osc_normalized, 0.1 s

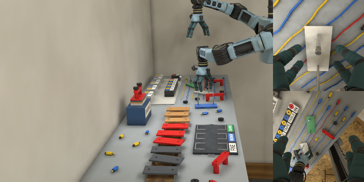R 468 -329 334, 0 0 -100, -83 -56 0, 112, tips 19 -66 131, 19 66 131, -19 66 131, -19 -66 131. L 436 -90 38, 0 0 -100, -67 -74 0, 63, tips 19 40 131, 19 -40 131, -19 -40 131, -19 40 131. Base. Camera 387 2190 596, 19 -95 -24, -98 -18 -6

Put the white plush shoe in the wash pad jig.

[0.000, 0.000, 0.000, 0.000, 0.000, 0.000, -1.00, 0.000, 0.000, 0.000, 0.000, 0.000, 0.000, 0.000, 0.000, 0.000, 0.000, 0.000, 0.000, 0.006, 0.006, -0.044, 0.000, 0.000, 0.000, -0.15, 0.000, 0.000, 0.000, 0.000, 0.000, 0.000, 0.000, 0.000, 0.000, 0.000, 0.000, 0.000, 0.000, 0.000, 0.000]
